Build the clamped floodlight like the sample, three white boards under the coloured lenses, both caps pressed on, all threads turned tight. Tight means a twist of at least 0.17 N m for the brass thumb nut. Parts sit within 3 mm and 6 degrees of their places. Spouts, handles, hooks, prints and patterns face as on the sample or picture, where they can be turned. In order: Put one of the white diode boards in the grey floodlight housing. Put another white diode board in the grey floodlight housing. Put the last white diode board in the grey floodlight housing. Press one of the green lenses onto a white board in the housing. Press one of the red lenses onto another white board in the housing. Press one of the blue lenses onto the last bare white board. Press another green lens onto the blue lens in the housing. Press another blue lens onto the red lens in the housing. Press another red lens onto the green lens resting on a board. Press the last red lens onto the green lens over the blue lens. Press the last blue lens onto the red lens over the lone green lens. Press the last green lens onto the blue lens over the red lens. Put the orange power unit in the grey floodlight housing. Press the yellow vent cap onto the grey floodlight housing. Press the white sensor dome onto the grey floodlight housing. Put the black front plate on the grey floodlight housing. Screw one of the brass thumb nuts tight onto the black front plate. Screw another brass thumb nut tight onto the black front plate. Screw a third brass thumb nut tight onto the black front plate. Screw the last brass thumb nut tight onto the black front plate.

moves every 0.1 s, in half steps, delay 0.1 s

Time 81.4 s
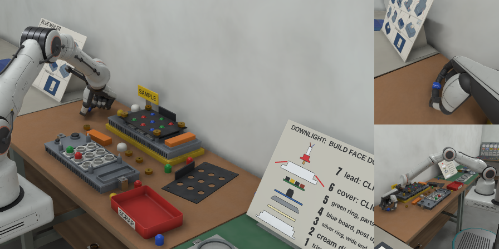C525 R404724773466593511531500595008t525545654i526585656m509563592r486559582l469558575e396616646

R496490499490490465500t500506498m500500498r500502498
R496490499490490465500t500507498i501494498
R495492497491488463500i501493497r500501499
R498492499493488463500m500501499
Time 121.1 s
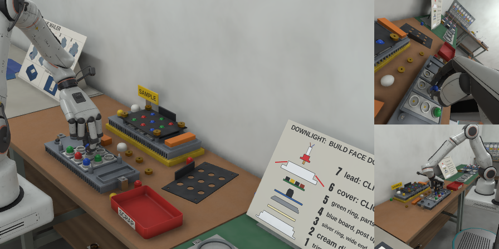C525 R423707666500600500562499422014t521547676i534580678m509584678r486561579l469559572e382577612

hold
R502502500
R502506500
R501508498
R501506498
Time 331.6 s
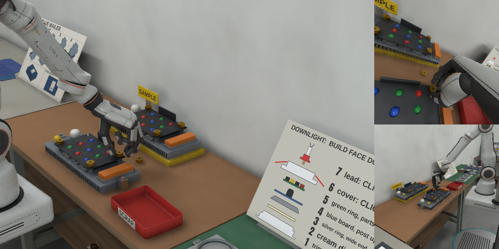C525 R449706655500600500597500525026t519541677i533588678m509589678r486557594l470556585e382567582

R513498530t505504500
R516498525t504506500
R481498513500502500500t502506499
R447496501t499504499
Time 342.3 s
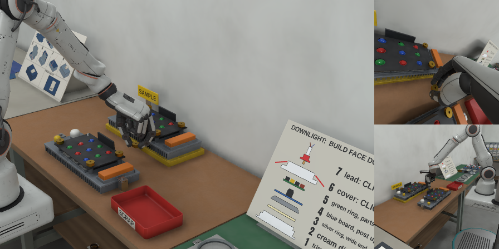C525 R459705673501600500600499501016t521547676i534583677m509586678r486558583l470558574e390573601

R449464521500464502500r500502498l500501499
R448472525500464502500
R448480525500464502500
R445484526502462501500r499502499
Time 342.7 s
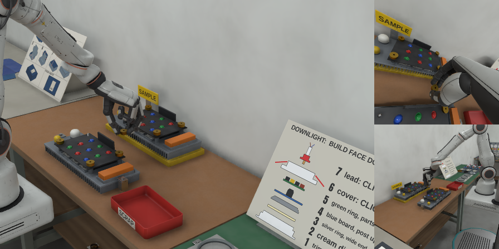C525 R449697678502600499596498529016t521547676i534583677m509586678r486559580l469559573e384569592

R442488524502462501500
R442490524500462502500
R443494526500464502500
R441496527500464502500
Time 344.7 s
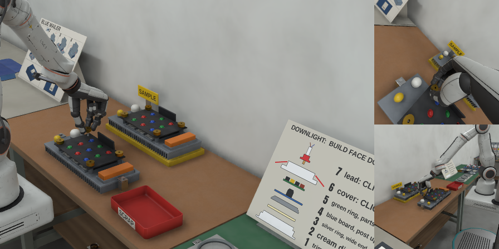C525 R417704693501600501553499585016t521547676i534583677m509586678r485561580l469559572e380569592

R500510498
R500510498
R500508498
R500504498t499508498i499496499
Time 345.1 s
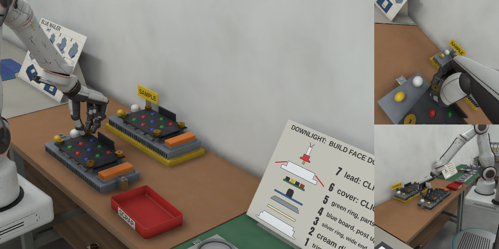C525 R417706693501600500553499584016t521547676i534583677m509586678r485561580l469559572e381569594

Rt500510498
R500498498m499494498
Rt500511497
Ri499495499
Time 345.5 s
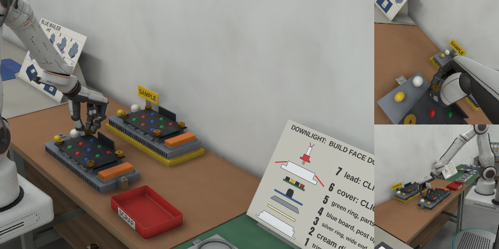C525 R417706693501600501554499584016t521547676i534583678m509585677r485561580l469559572e381569594

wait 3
Rt500506499i500498499m500496499
R500498498t500501500i500499500m500499500
Rt500499500i500501500m500501500
R502498500t500499500i500502500m500502500
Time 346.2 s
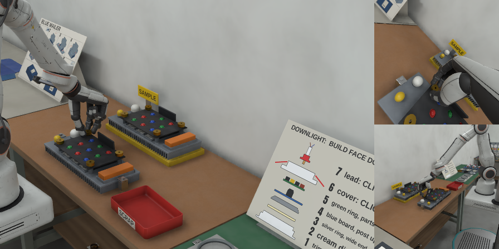C525 R416706694501600501553499584017t520546677i534583678m508586678r485561580l469559572e381569594

R504498501t500498500i500503500m500502500
R505498505m500502500
R499498513t500499499m500501500
R491498521
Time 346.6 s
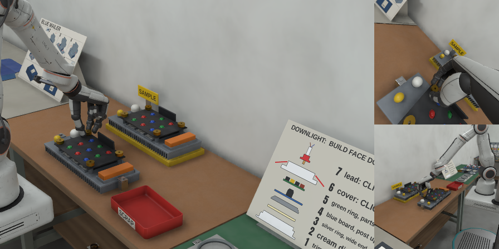C525 R417706694501600500553499585023t520542677i534586678m508588678r485561580l469559572e381569594

R491498531500500500500t501503499
R494498528r501500500l499500500
R477496497t501506499
R460494464t500507499
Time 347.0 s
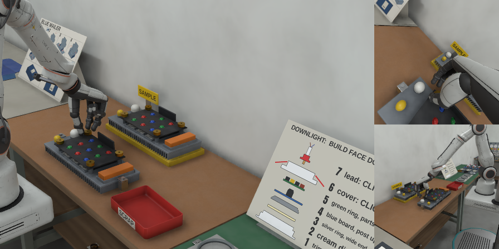C525 R415706700501600500554500584026t521539677i534587678m508589678r486561580l468560572e381571598

R483494465t500503500i500502500r500499502l501498503
R520496481t500500501r499498506l501499504
R546502478r499499505l501499504
R553502464499502502500t500499500m500495498r499500504l501500503
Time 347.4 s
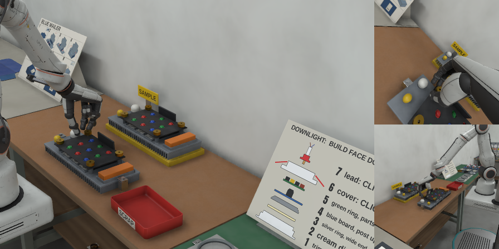C525 R412705695501600501553499585023t521545676i534588678m509592679r486560582l468558575e380569593

R541500459r500500503l501500502
R529498468m500499499r500499502
R524502506i499494498m500501500l501499501
R523502544i499494498r500499501
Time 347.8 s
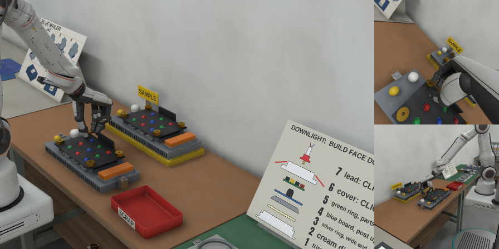C525 R421706688500600500554500584025t521544676i535593679m509588677r486559587l469558578e382568590

R503502536r500499502l500499502
R481498505i500501500r500500503l500500502
R470492495r500500503l500500502
R468494504t504500501r500499502l501500502
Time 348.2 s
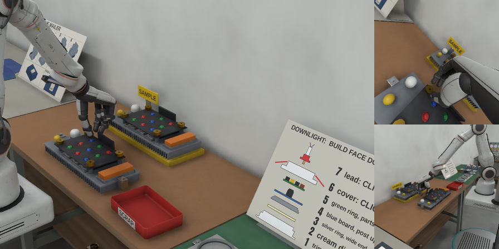C525 R422707694500600499554501584023t518544676i534588677m509589677r486558589l469557580e383570595

R471498515t505501500
R479498524500502500500t506503500l501499501
R489498530l501499501
R494498526t503506499
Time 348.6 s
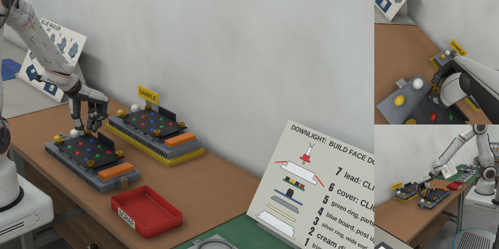C525 R416706696500600500554500584027t521540677i534589678m509589677r486557591l469557582e381570596

R476496495502500500500
R460494462t500505499
R483494465t498500500r500500501l500500501
R520498483t498499500r500500502l500500502
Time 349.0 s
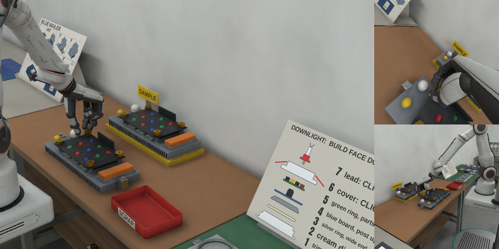C525 R411706696501600500555500584022t524546676i534589678m509589677r486557591l470556582e380570595

R546502478t498498500
R553502464m500496499
R541500457
R527498467500502500500i499498500m500499500
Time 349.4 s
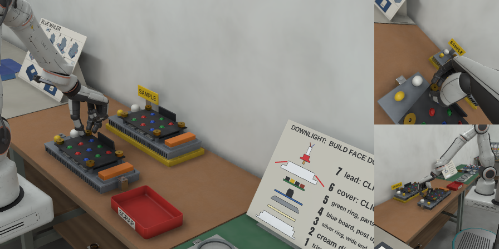C525 R418706692500600500554500584024t522544676i534591678m509589678r486557593l469556584e381569592

R524500506i499495499
R521502544i499494499
R503502536i500498500m500501500
R481498505i500500501
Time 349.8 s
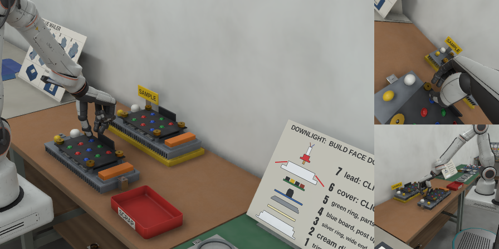C525 R424706693500600500555500583023t522544676i534588678m509588678r486557593l469556584e383570594

R470494495i500501500
R468496504i500501500
R471498515t505501500
R477498524500502500500
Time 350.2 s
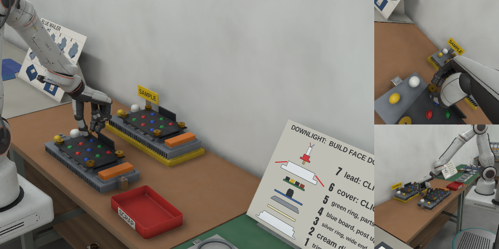C525 R419706694501600500555500583025t518542677i533588678m509589678r486557593l469556584e382570594

R489498531t505504500
R494498528t503505499
R477496497t502506499
R458494465t500505499
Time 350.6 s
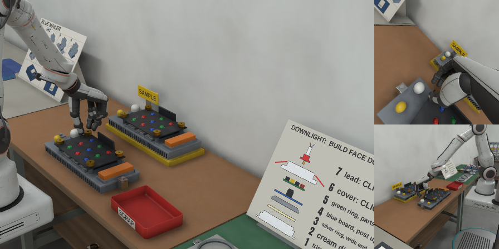C525 R415706700501600500556500583025t524542677i534589678m509589678r486557593l469556584e381571598

R481494465t498500500r500500501
R520498481
R546502477
R553502462t499499500m500496499
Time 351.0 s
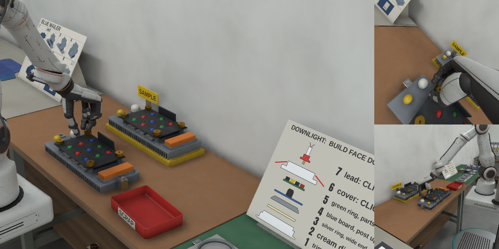C525 R412705695501600500556499583023t523545676i534589678m509592678r486557594l469556584e380569594

R541500459t499499500
R527498469500502500500m500499500
R524500506i499495499
R523502542i499494498
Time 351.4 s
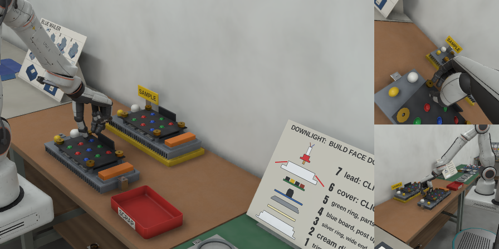C525 R421706688500600500556500583025t522544676i534593679m509588677r486557594l469556584e381568590

R505502536i500498499
R481498505
R468494497i500501501
R466496504
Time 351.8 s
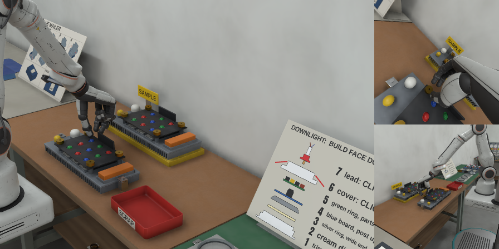C525 R422706694500600500556500583023t518544676i534588677m509589678r486557594l469556584e383570595

R471498515t505501500
R479498524500502500500
R491498531t505504500
R496498528t503505500
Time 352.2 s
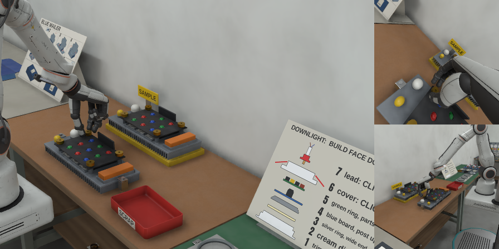C525 R416706696501600500557500582026t521540677i533588678m509589678r486557594l469556584e381570596

R477496497t501506499
R457494465t500505499
R481494465t498500500
R520498481t498498500
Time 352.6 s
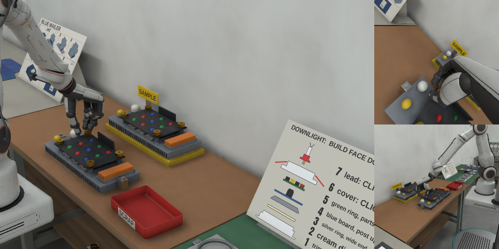C525 R411706697501600500557500582021t524546676i533589678m509589678r486557594l469556584e379570595

R548502476t498498500
R553502462
R541500457m499496499
R525500461500502500500i500498499m500499500
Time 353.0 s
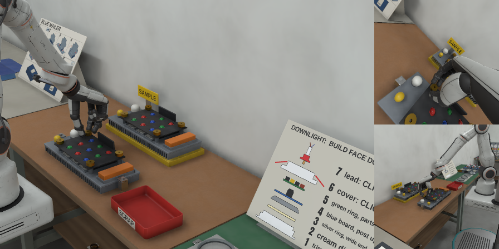C525 R418706692500600500557500582024t522544676i534591679m509590678r486557594l469556584e381569592

R512500474i499495498
Ri499494498m500501500
R499500496
Ri500496499
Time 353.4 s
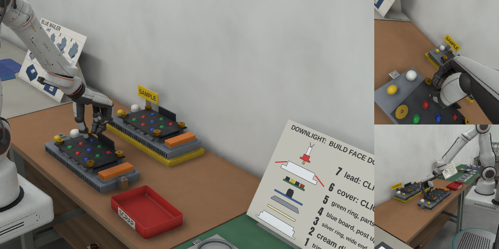C525 R421706687500600500557500582024t522544676i534591678m509589678r486557594l469556584e381568589

Ri500496499
Ri500495499
R502500510
R514502540
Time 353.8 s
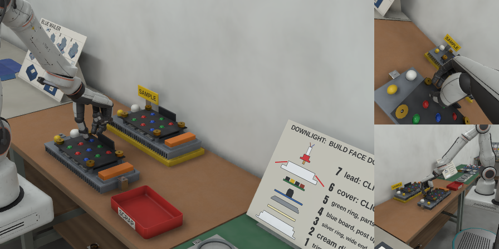C525 R421706687500600500557500582024t522544676i534590678m509589678r486557594l469556584e381568589

R515502552
R496500526i500501500
R477496499i500503501
R469492499
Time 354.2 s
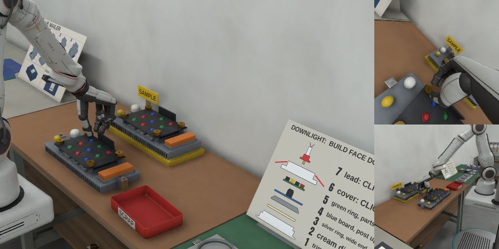C525 R423707694500600499557501582023t519543676i534586677m509589678r486557594l469556584e383570595

R469496508t504501500
R474496519500502500500t505502500i500501500
R482498527t505503500
R495498532t504505500
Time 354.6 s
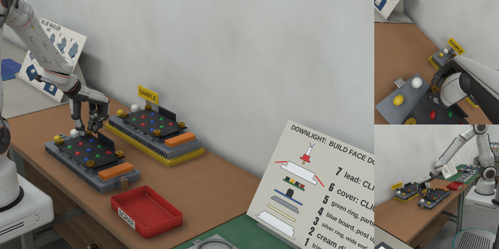C525 R417706695500600500558500582026t520541677i534588678m509589678r486557594l469556584e381570595

R492498518t502505499
R468496485t500504499
R462494462t498500499
R492494469502500500500t498498500
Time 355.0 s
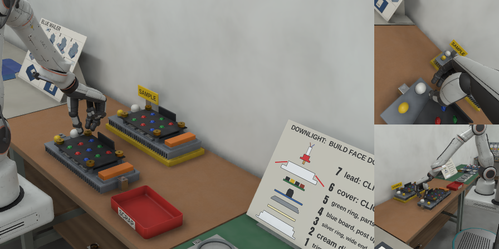C525 R413706698500600499558501581022t524546676i534589678m509589678r486557594l469556584e380570597

R530498480t498498500
R549502472m500496498
R548502461m500495498
R535500458500502500500m500496499
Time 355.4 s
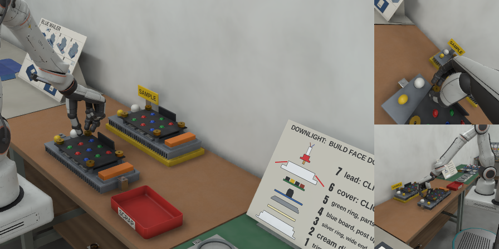C525 R416706693501600500558500582024t522544676i534589678m509591678r486557594l469556584e380569593

R527500475m500499500
R527502516i499494499m500501501
R519502545i499495499
R496502528i500499500
